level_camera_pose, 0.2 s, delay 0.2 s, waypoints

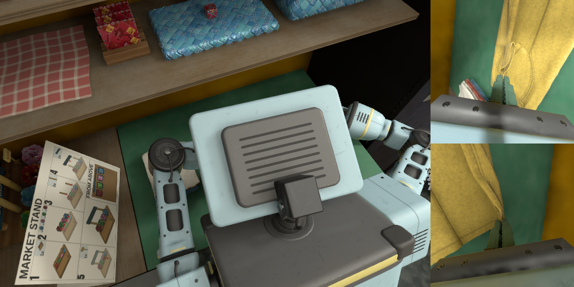R 284 931 685, -32 81 50, -45 -59 67, 3. L 72 883 463, -32 81 49, 45 58 -68, 2. Base. Camera 980, -3 86 52, 100 4 0
R571733421468581550455441567003 L518721366468581549545558432002 B500500500

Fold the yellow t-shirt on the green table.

R572735420467578552456438565005 L521729361468582547545557432001
